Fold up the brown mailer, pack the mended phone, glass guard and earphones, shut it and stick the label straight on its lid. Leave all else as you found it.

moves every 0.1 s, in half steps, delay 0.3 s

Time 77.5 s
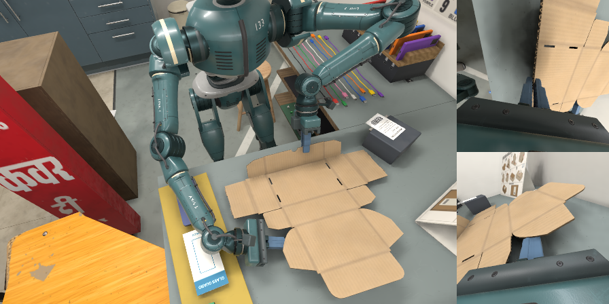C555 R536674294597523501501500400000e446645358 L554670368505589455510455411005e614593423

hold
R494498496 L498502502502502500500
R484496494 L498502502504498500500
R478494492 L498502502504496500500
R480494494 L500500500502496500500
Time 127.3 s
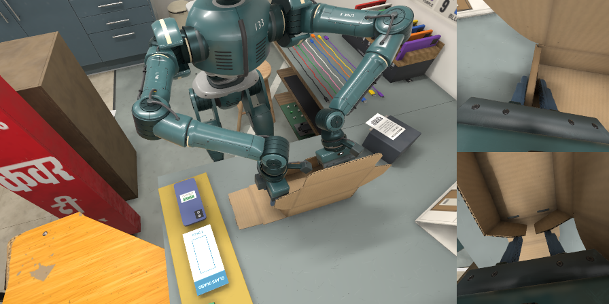C555 R526672330502600493529493405053e454604349 L581679341529581450405517473024e609596416

R526502507
R522502504
hold
R504502500
hold
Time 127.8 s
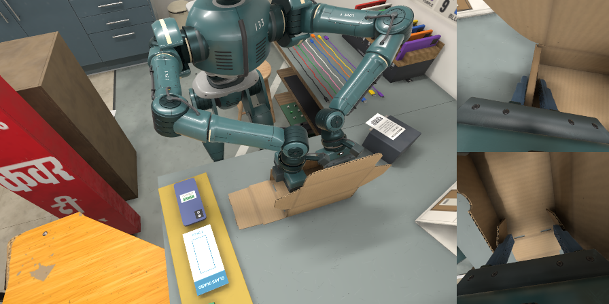C555 R536672333502600491528491404082e463605351 L581679341529581450405517473024e609596416

hold
hold
hold
hold
hold
hold
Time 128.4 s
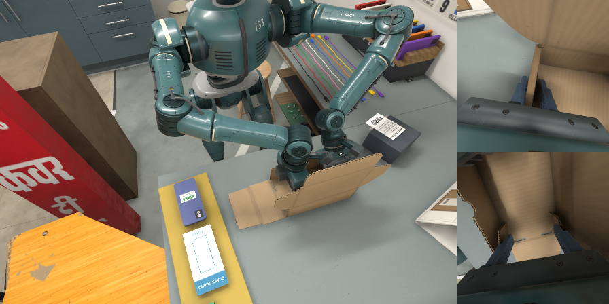C555 R537672333502600491528491404082e463605351 L581679341529581450405517473024e609596416

R498502498500498500494
R492502496
R482502492
R466500487500500500494
R450498483
R440494483500488498494e438484493
R438492487500474498500e432484495
R450492491500466500494
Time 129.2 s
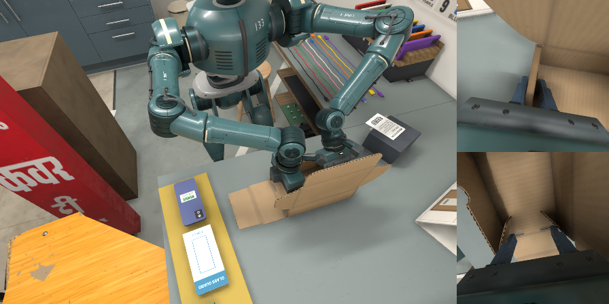C555 R530671331502600491529491405069e456604350 L581679341529581450405517473024e609596416

R464496497500462500500
R472496499500462500494
R472496499500462500500
R472496499500460498500
R472498499500460498500
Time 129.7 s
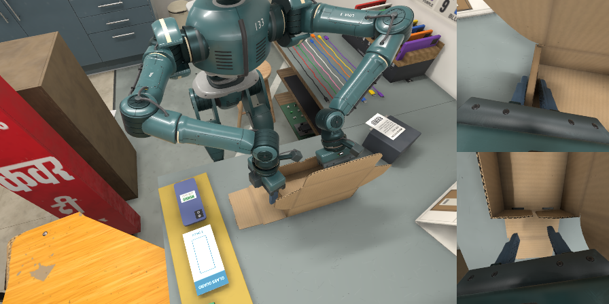C555 R518669330506599492556490418051e442602349 L581679341529581450405517473024e609596416

R474498495500462500500
R474500491500462500500
R474504487500462500500
R476506486500460498500
R476506484500460498500
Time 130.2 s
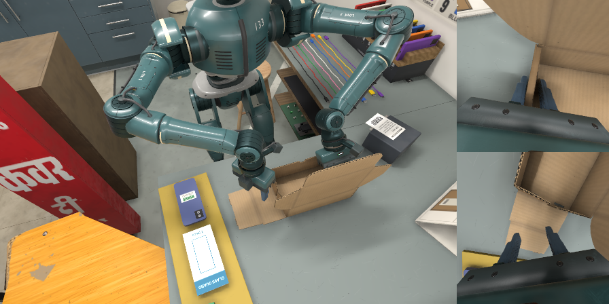C555 R511668329510599494581489443051e433603350 L581679341529581450405517473024e609596416

R476504484500462500500
R476504484500462500500
R476506484500460498500
R474508483500460498500
R476508484500462500500
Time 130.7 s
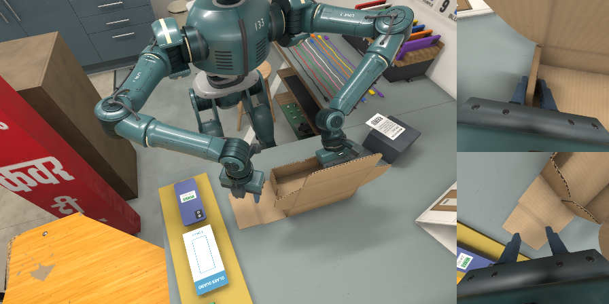C555 R504669325512599498596488476051e427605351 L581679341529581450405517473024e609596416

R482510488500462500500
R488516492500462498500
R494524496500462498500
R498528498500464500500
R500520500500476500500
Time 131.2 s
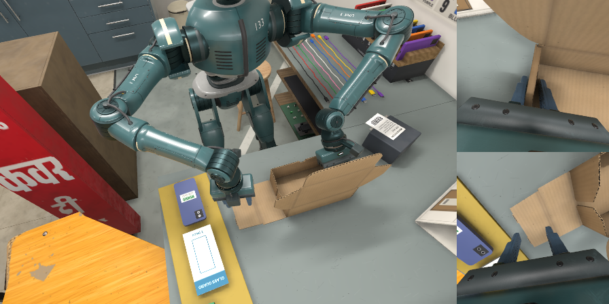C555 R499672322514599502598486511051e423607352 L581679341529581450405517473024e609596416

hold
hold
hold
R500516498e502496498
R500532498e502504500
R500534500
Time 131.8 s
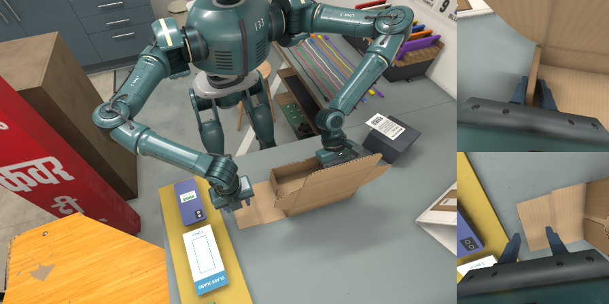C555 R498675322513599504595486528051e424609352 L581679341529581450405517473024e609596416

R502526500
R510512502
R520506504
R528506507500498498497
R530506509
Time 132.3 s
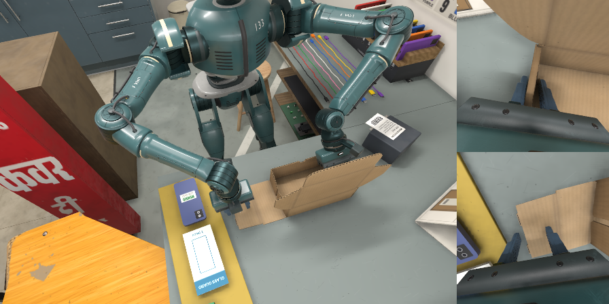C555 R498681322513599504595486528052e425611351 L581679341529581450405517473024e609596416

R522504506
hold
R520500506
R520496506
R520490506
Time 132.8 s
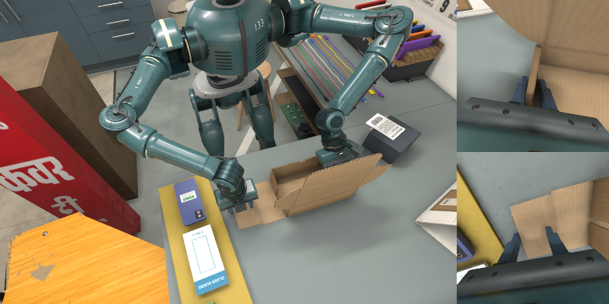C555 R501681323511599503595489528051e428611351 L581679341529581450405517473024e609596416

R518480506
R520470506
R524464508
R530464509
R534466511
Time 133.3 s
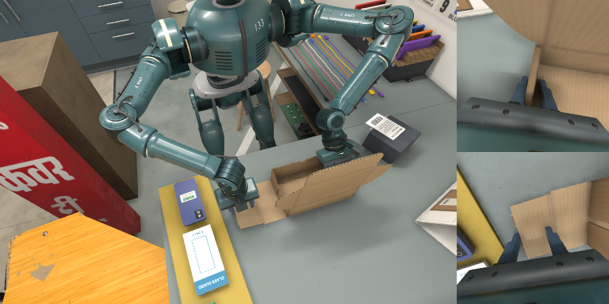C555 R501678323511599503595489528051e428609351 L582679341529581450405517473024e610596416

R536468511
R536474511 L492516498498500498500
R530484509
R518494506
R496494500
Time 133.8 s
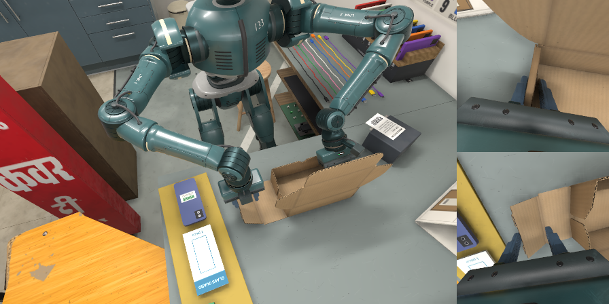C555 R506668324512599503595488528050e431605350 L582679341529581450405517473024e609596416

R472496491
R448524483
R440556481
R464570487
R498560498
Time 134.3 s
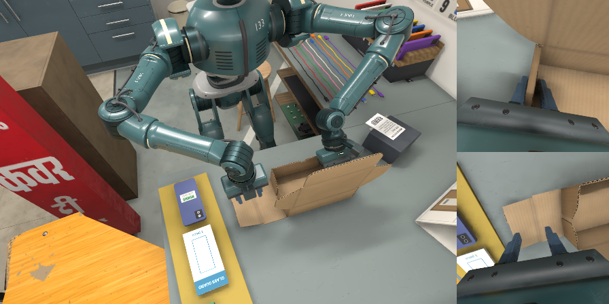C555 R505666324513599504595486529049e427606351 L581679341529581450405517473024e609596416

R510536502
R504514500
hold
hold
R510502502
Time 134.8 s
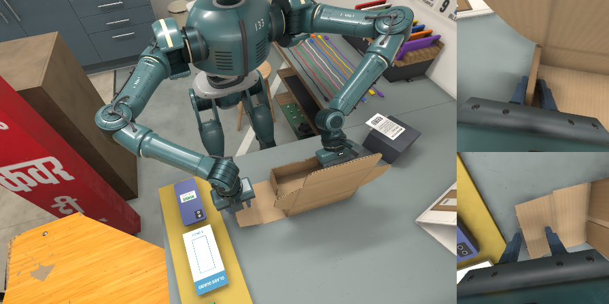C555 R499679322514599504595486529049e425611352 L581679341529581450405517473024e609596415

R518502506500502500500e518492494
R524484506
R526464507
R538458511
R542464513502498500494
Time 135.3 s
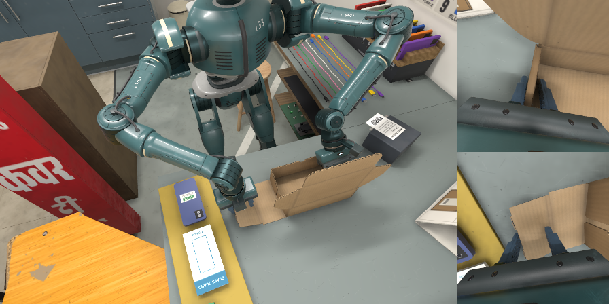C555 R502678323513599504595486528050e427609351 L581679341529581450405517473024e609596415

R530476509
R514484502500500498494
hold
R502498498500500500494
R502502498
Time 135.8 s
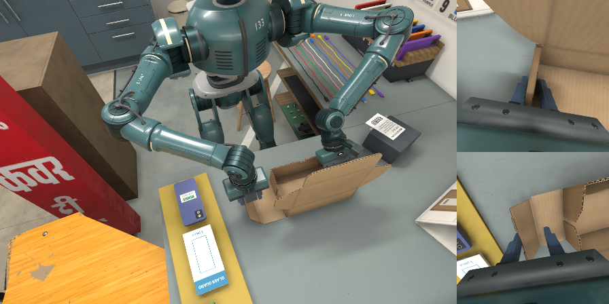C555 R508670325513599504595486528038e431606350 L581679341529581450405517473024e609596415

R502502500500500500494
hold
R502502500502500500494
hold
R502502498500500500494
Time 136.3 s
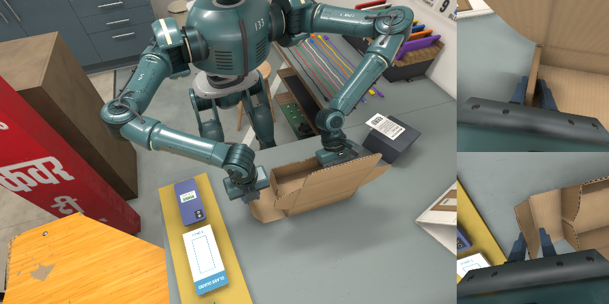C555 R508669325513599503595486528027e431606350 L581679341529581450405517473024e609596415

hold
R500502498500500500495
hold
R502502498500500500497
hold
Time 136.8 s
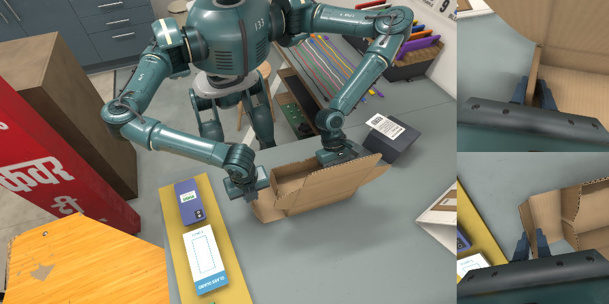C555 R508669325513599504595486528010e431606350 L581679341529581450405517473024e609596415

R502504498500500500497
hold
R498504498
hold
hold
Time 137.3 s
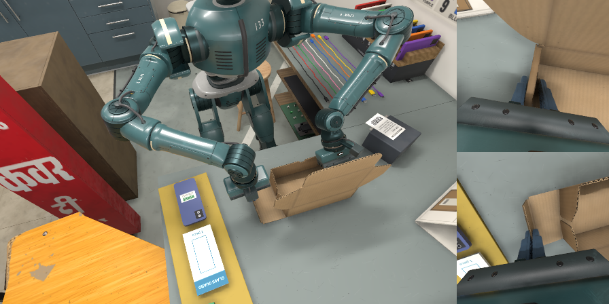C555 R509669326514599504595486528002e431606350 L581679341529581450405517473024e609596415

R498502498500500502504
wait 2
R502494498498500506500
R506480500496500516500
R514468502494500522500
R522460504494500524500
R530456507494500524500
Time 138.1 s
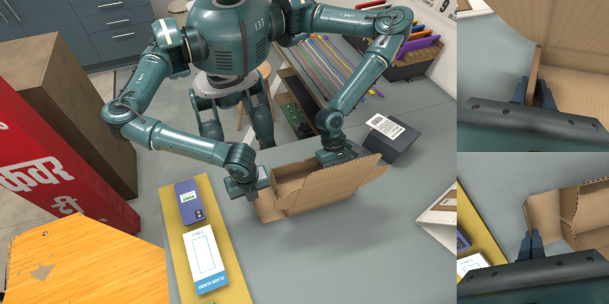C555 R509667326509600502595490528002e434604350 L581679341529581450405517473024e609596415

R536456509494500522500
R542462511494500522500
R546468513494500522500
R548474513496500520500
R548482513496500514500
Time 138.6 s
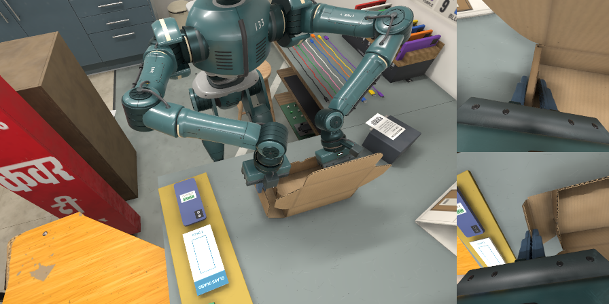C555 R517656328488599496595513528002e451596350 L581679341529581450405517473024e609596415

R546488513498500510500
R544492511498500508500
R536496509
R518500504500500502500
hold
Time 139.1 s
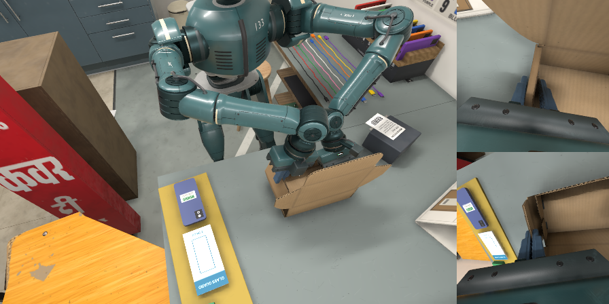C555 R529652332474596492592527527002e471594355 L581679341529581450405517473024e609596415

hold
hold
R470504489504500484500
R442508481509500470500
R436514479511500464500
R452518483511500466500
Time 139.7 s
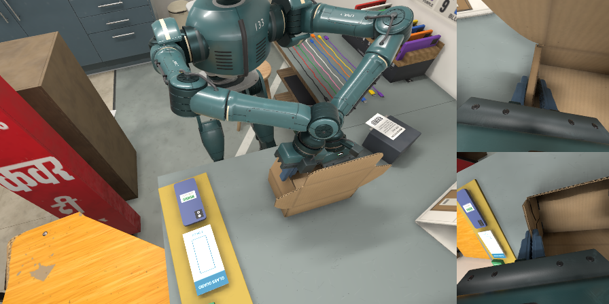C555 R531652332474596492592527527002e469594354 L581679341529581450405517473024e609596415

R460518485511500468500
R460516487509500470510
R470514489509500474509e428516503
R482510494506500478517
R488510496506500482500
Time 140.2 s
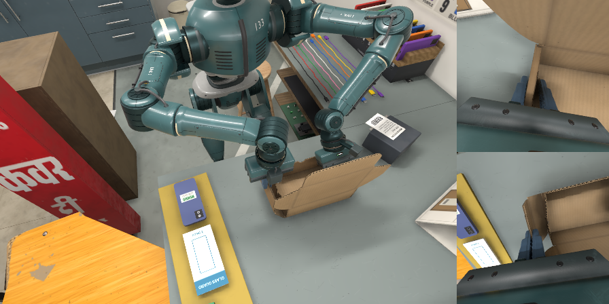C555 R517655328506600501596494528002e439600350 L581679341529581450405517473024e609596415

R486506494506500482522
R484494494506500484500
R480482494506500484528
R464474489504500484500
R448476487506500482513
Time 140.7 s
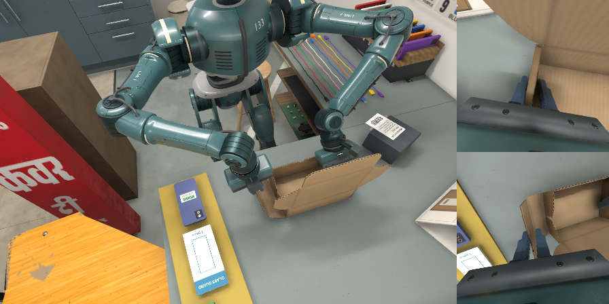C555 R512657326525597507593474528023e427603351 L581679341529581450405517473024e609596415

R444500487506500482500
R448524489506500482500
R468526493504500488500
hold
hold
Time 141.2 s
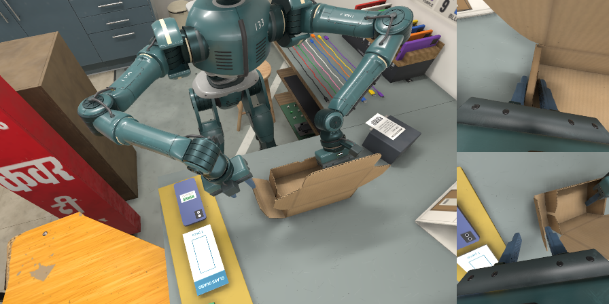C555 R500654324540591512587459526049e412607356 L581679341529581450405517473024e609596415

hold
R510526500502500488504
R522548504502500476508
R528552507505500468500
R536538509505498464514
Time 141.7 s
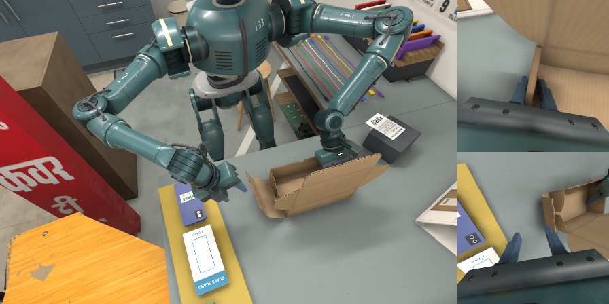C555 R498656323544589513585454526049e410610357 L581679341529581450405517473024e609596415

R544520511505498462500
R550506513505500464514
R554502515505500470500
R558504517500498480500e518518494
R560506517494500496500
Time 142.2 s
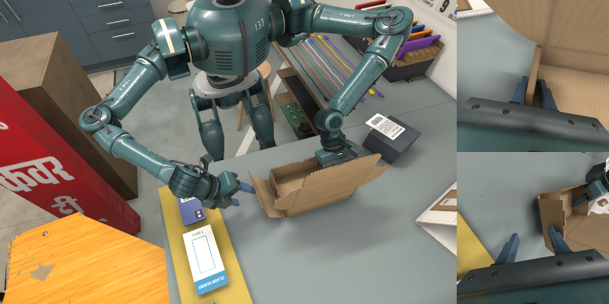C555 R507666326569570517566429524067e407621360 L581679341529581450405517473024e609596415

R560508517488502512495
R560508517486502522500
R556508517485502528500
R544510513485504534495
R532508509485506538500
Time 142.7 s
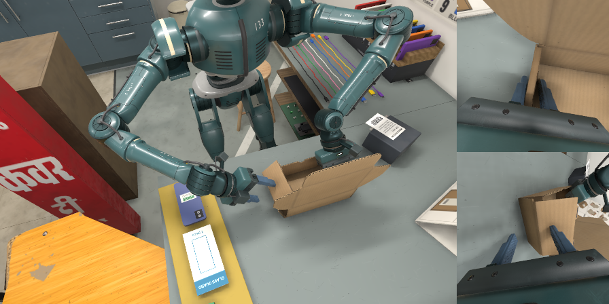C555 R522666330574566513562426527064e416621355 L581679341530581450405517473024e609596415

R522508502481506536495
R514512496477506534500
R506518488473508529495e546456493
R502518484470508523500e544466495
R500520482466510521495e540478497
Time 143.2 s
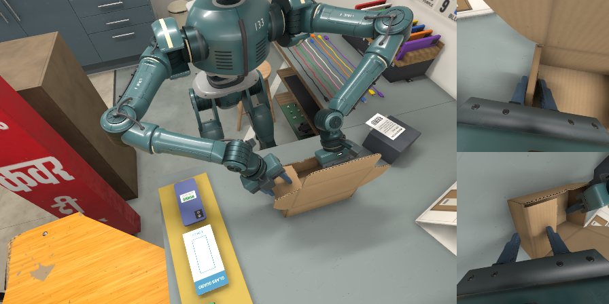C555 R532667333551586499581452533053e432609350 L581679341530581450405517473024e609596415

R502524480466510519500e544482497
R502526480466512517496
R500526478466514519500
R500524480468514519500
R502518482470514517500
